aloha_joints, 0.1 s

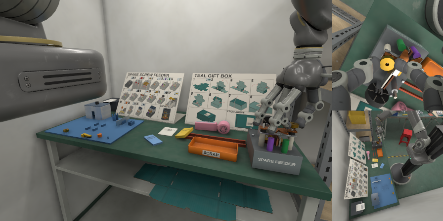R joints 64 53 25 84 -42 58 -168, 489 -467 957, 0 0 -100, -54 84 0, 20, tips 0 -24 175, 30 95 177, 0 20 178, -30 95 176. Torso joints 870. Base. Camera -99 -325 1130, 87 40 -27, 42 -91 -1
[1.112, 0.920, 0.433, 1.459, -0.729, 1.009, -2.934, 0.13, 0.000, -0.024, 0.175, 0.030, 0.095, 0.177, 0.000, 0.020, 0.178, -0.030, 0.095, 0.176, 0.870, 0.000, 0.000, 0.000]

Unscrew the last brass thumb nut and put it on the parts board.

[1.112, 0.917, 0.433, 1.459, -0.726, 1.012, -2.930, 0.04, 0.000, -0.012, 0.172, 0.030, 0.094, 0.177, 0.000, 0.004, 0.172, -0.030, 0.096, 0.176, 0.871, 0.000, 0.000, 0.000]
